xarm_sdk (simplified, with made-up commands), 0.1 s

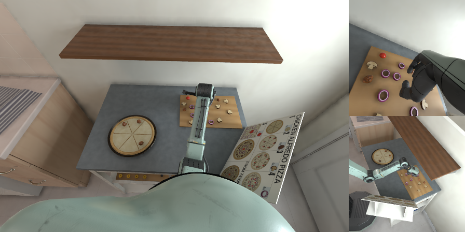R 714 145 58, -1 0 -100, 100 -1 -1, 15, tips 22 32 129, 23 81 131, 8 52 89, -13 48 79. Base. Head 26 54. Camera 96 32 772, 53 26 -81, 44 -90 0
arm.set_servo_cartesian([714.2, 145.3, 58.3, -179.4, -0.2, 89.5])
arm.set_gripper_position(110)
arm.move_thumb(21.9, 32.4, 128.5)
arm.move_index(23.0, 80.5, 130.6)
arm.move_middle(8.2, 52.3, 89.3)
arm.move_ring(-13.5, 48.0, 79.3)
base.move(0.0, 0.0, 0.0)
head.move(26.1, 53.7)

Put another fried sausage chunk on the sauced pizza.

arm.set_servo_cartesian([761.9, 119.1, 58.4, -180.0, 0.0, 84.6])
arm.set_gripper_position(111)
arm.move_thumb(21.9, 32.7, 128.6)
arm.move_index(22.8, 80.2, 130.5)
arm.move_middle(8.2, 52.3, 89.2)
arm.move_ring(-13.5, 48.0, 79.4)
base.move(0.1, 0.0, 0.0)
